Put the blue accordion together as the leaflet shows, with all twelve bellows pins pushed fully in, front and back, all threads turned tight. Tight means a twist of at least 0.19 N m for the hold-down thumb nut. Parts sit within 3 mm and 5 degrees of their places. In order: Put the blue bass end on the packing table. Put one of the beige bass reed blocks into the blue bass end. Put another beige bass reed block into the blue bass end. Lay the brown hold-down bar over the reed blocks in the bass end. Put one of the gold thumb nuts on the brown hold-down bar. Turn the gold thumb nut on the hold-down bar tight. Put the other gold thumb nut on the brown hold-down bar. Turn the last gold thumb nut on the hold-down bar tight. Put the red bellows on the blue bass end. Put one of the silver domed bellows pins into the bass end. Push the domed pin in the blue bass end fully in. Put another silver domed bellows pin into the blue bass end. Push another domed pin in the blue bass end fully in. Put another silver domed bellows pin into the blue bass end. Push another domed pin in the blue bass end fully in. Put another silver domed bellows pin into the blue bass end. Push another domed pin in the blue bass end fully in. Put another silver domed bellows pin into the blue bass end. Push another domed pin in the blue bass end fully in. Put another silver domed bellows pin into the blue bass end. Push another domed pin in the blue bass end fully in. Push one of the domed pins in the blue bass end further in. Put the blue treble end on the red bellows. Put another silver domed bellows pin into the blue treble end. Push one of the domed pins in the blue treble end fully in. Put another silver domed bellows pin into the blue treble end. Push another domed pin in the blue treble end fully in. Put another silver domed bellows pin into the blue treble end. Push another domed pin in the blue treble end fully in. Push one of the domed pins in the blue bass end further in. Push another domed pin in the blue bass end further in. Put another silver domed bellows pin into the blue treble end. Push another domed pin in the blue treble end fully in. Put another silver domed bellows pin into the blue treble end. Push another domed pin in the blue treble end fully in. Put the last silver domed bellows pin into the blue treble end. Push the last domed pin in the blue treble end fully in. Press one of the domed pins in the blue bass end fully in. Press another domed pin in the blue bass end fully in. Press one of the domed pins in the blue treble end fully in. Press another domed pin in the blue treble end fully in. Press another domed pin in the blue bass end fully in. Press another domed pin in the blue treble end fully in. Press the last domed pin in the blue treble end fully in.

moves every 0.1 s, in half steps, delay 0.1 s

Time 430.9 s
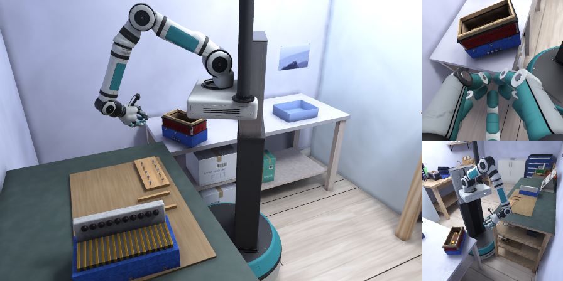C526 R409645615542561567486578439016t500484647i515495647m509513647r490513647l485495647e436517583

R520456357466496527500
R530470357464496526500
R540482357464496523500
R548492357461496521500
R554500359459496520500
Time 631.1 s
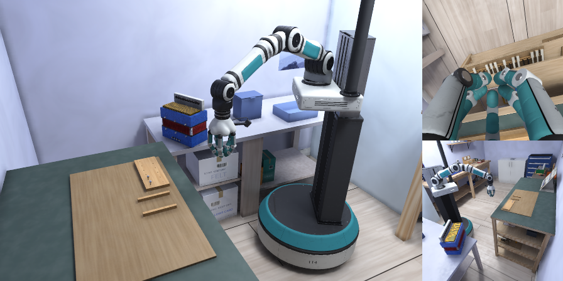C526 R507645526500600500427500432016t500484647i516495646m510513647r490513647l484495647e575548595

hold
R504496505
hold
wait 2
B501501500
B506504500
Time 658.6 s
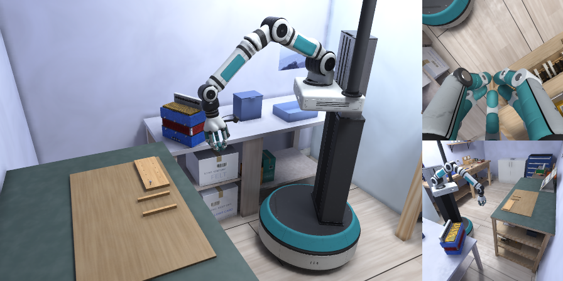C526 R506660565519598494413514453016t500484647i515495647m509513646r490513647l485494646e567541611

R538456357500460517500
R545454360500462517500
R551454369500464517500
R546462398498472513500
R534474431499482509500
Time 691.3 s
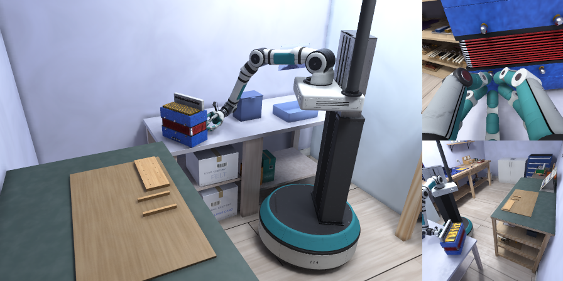C526 R486692699436522426475584547016t500484647i516495647m510513647r491513646l485495647e568592709

R433496560499508502500
R431496559499508502500
R444494544499508502500
R461496524
R475496507
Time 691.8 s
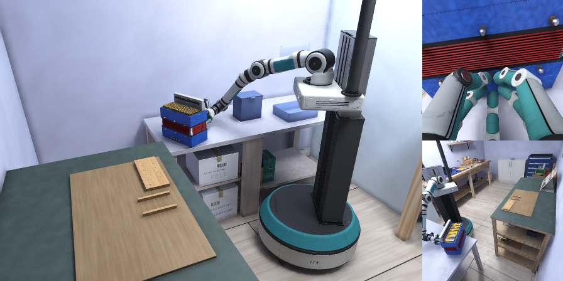C526 R470691712432521430477585547016t500484647i516495647m510513647r491513646l485495647e570609707

R485498494
R491498491
R494498491
hold
R499498494
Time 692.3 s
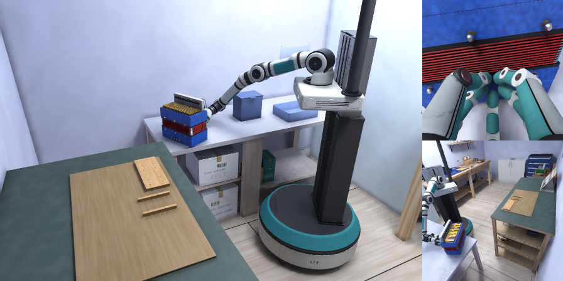C526 R468691711432521430477585547016t500484647i516495647m510513647r491513646l486495646e569611706

hold
Rl498499501
Rl497499501
R503498500
R508498506l496499502
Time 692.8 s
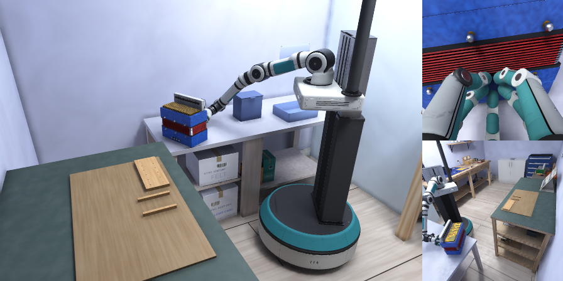C526 R468692711431521430477585548016t500484647i516495647m510513647r491513646l486496646e569611706

R508498516501502498500
R495500528507508493500l499500501
R476504537511514488500l501500500
R462506539513518485500
R461510534513516485500l501500499
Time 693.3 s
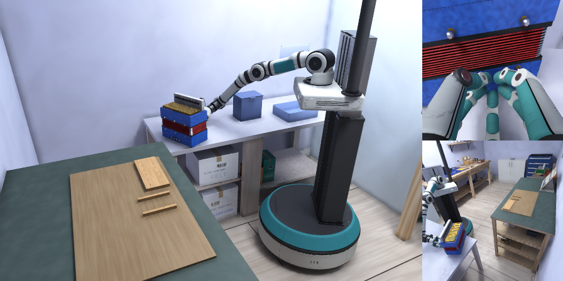C526 R464693719428530438488583554016t500484647i516495647m510513647r491513646l484495647e569610706

R468504521511512491500
R478502507506506495500
R485498497
R491500489
R494498488
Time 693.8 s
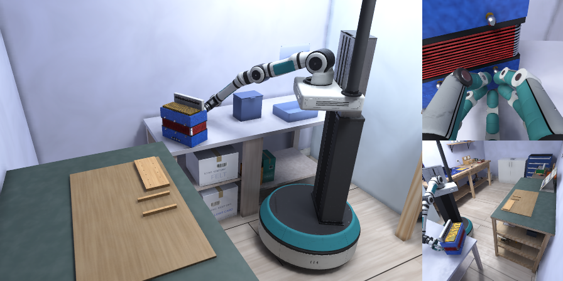C526 R458695721427537443495581559016t500484647i516495647m510513647r491513646l485495646e569612704

R496496492
Ri501499501
R499498494
hold
Ri503498502
R502498497
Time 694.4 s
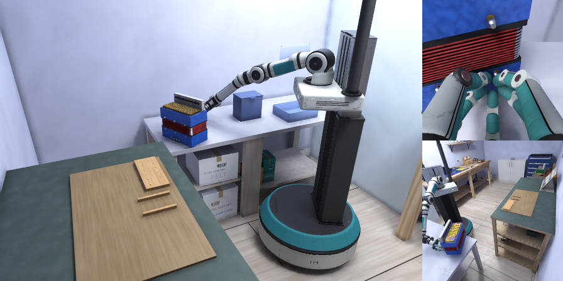C526 R457694721426537443495581559016t500484647i513497645m510513647r491513646l485495646e568612704

R506498502i504497503
R511490508499500502500i505497503
R513466509495496507500i504497502
R510440510491494513500i501500500
R507428505487492515500i499501499
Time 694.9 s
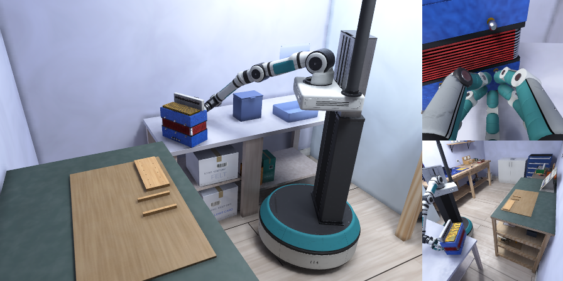C526 R458690722426533441492582557016t500484647i517494648m510513647r491513646l485495646e569609706

R504430501487492515500i498501499
R501446496491494513500i498501499
R496466492494496508500
R494486488
R492494487
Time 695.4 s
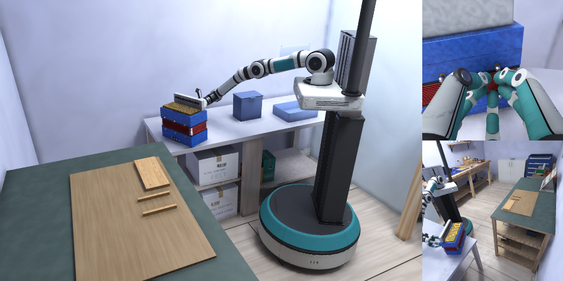C526 R458677722426521436481585549016t500484647i516495647m510513647r491513646l485495646e569607707

R495498487
R497498490
R499498494
hold
hold
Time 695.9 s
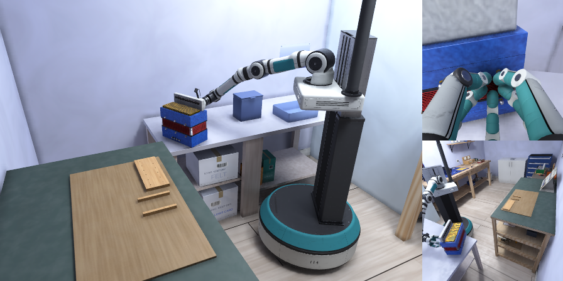C526 R457677720426520435480585549016t500484647i514495646m510513647r491513646l485495646e568607706

Ri502500501
R504498501i502499501
R511498508
R523494506500498500500
R539488491500494500500
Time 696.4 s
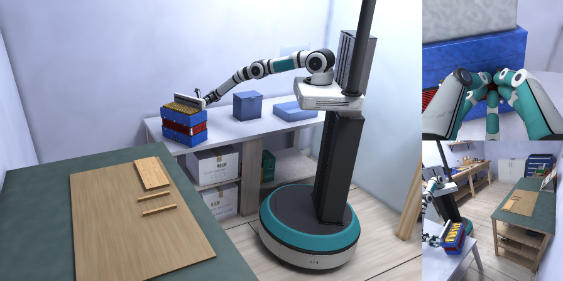C526 R458677721427520435480585549016t500484647i516495647m510513647r491513646l485495646e568605707

R549482476500492500500
R550480467500492500500i499500500
R539484466500492500500
R522490472
R508494479501496498500
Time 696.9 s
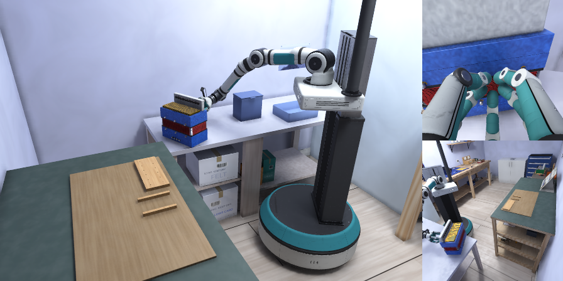C526 R468673715430520431478585548016t500484647i515495647m510513647r491513646l485495646e567590710

R499496484
R494498488
R494498491
R496498492
hold
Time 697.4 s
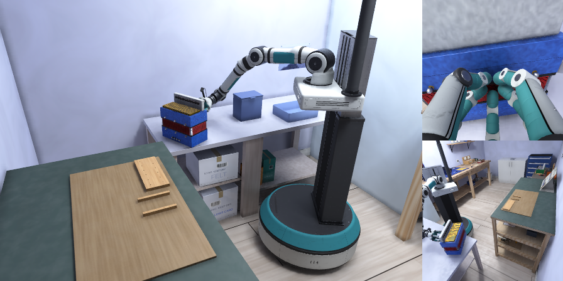C526 R468673711431521430477585548016t500484647i515495647m510513647r491513646l485495646e566588708

hold
Rl499499501
hold
R503498500l499499502
R508498506l498499502
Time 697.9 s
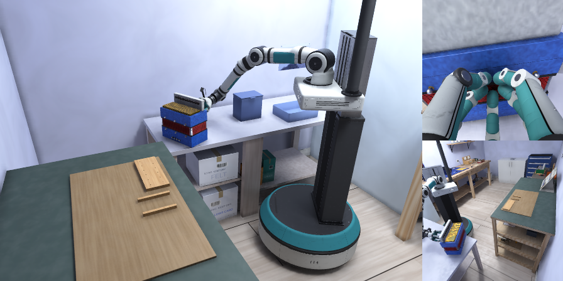C526 R468673711431521430477585548016t500484647i515495647m510513647r491513646l486495646e566588708

R524496497500498500500
R549496479500496500500
R566496459501492498500l500500499
R571496448503492500500
R558498450503492500500
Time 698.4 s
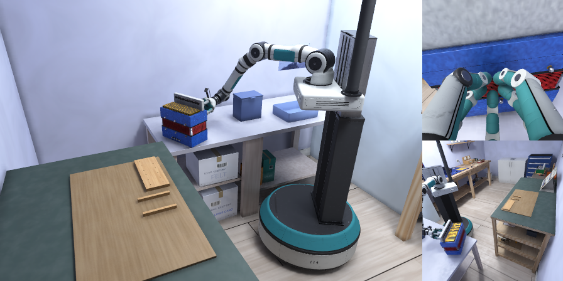C526 R478673705434522428476585547016t500484647i515495647m510513647r491513646l484495647e567577709

R537498462
R514498473500496500500
R500498483
R494498488
R493498490
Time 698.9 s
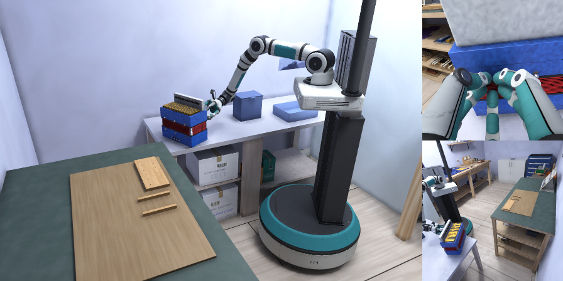C526 R484673698436522426475584547016t500484647i515495647m510513647r491513646l484495646e567573708

R496498492
Rl500500501
hold
Rl498499502
Rl497499502
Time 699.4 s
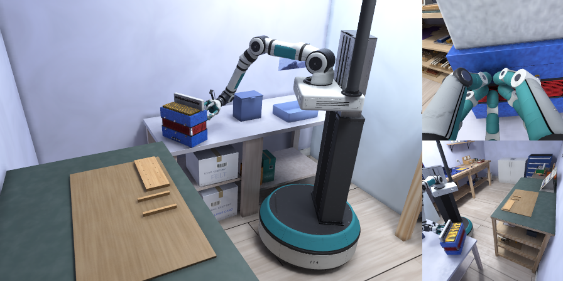C526 R483673697436522426475584547016t500484647i515495647m510513647r491513646l487496645e566574707

R506498502
R512494511l496499503
R523488523l496499502
R537482538l499500500
R553468543l501500499
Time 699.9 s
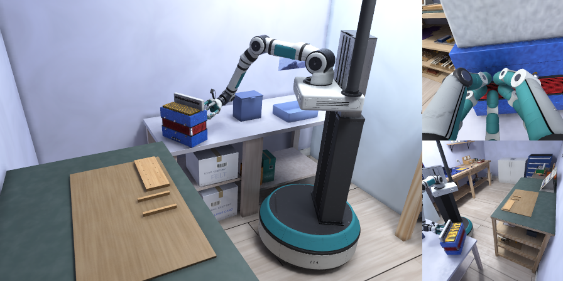C526 R486672700436522426475584547016t500484647i515495647m510513647r491513646l484495648e569572710

R567448538502500501500
R581432524506500502500
R596422510506500502500
R607422495504498501500
R615430483504498501500
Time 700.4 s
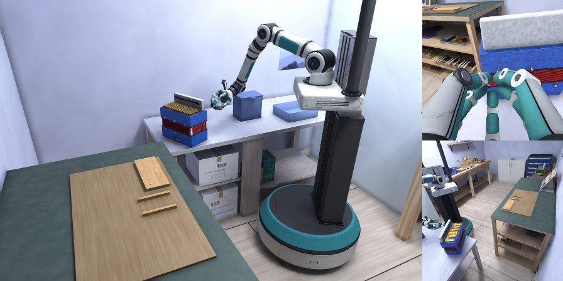C526 R507656707435524428474582550016t500484647i515495647m510513647r491513646l485495647e582550714

R617440470
R619450457
R619460447498498499500
R617466439497496498500
R611472430496496499500
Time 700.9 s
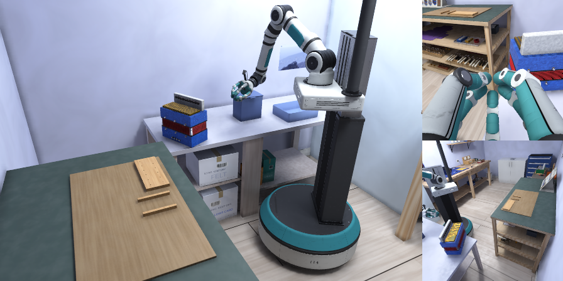C526 R538643697435525428475582552016t500484647i515495647m510513647r491513646l485495647e599530712

R606476423494498498500
R590480429494498498500
R564486445496498499500
R537492465496498499500
hold
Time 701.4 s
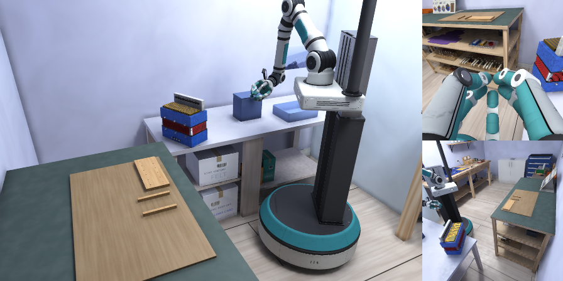C526 R560638680436523427475584548016t500484647i515495647m510513647r491513646l485495647e608523710

R502498497
R501498498500498500500
hold
B501501500
R500500500 B506503500
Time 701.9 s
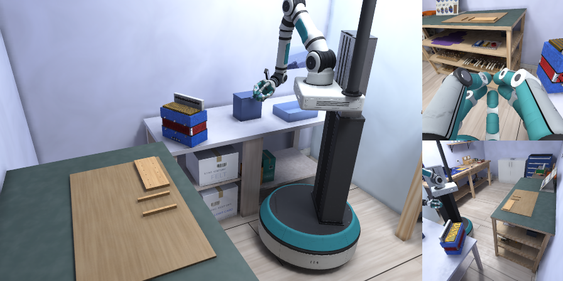C526 R561637679436522426475585547016t500484647i515495647m510513647r491513646l485495647e608523710

B512506500
B518510499
B524514499
B530517499
B535519499
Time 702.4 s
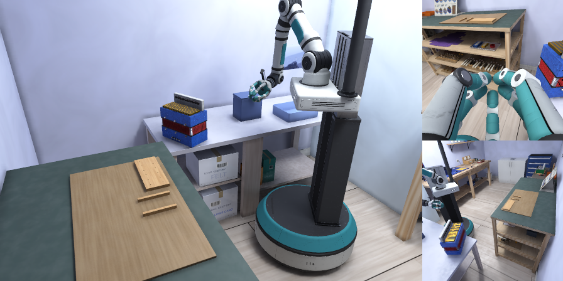C526 R552637675436522426475585547016t500484647i515495647m510513647r491513646l485495647e597523706

B540522499
B545525499
B549527499
B552529499
B555530499
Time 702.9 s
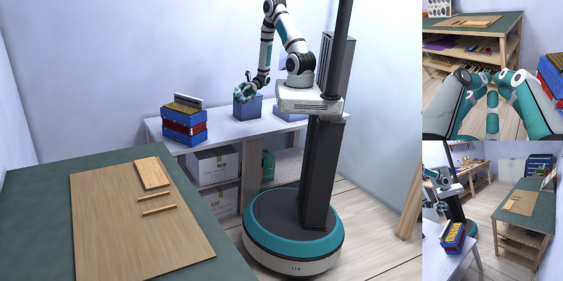C526 R530637667436522426475585547016t500484647i515495647m510513647r491513646l485495647e577523698

B557532498
B559533498
B560533499
B560533499
B560533498
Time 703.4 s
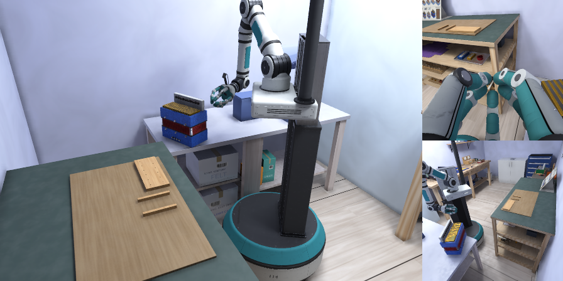C526 R494638654436522427476585547016t500484647i515495647m510513647r491513646l485495647e538523683

B559533498
B557532499
B555530499
B552528499
B548527498
